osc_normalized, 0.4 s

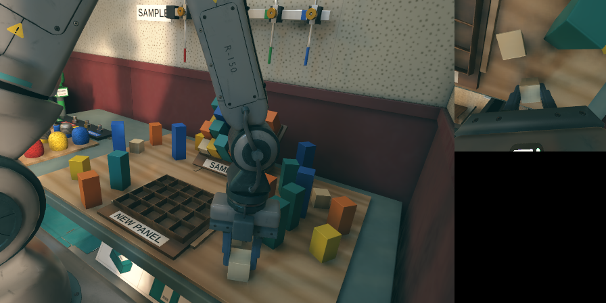R 360 -144 40, 0 0 -100, 43 -90 0, 37. Base. Camera 10 -317 408, 79 49 -38, 55 -83 7

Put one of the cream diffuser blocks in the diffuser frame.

[0.000, 0.046, 0.095, -0.001, 0.000, -0.013, 0.59, 0.000, 0.000, 0.000]
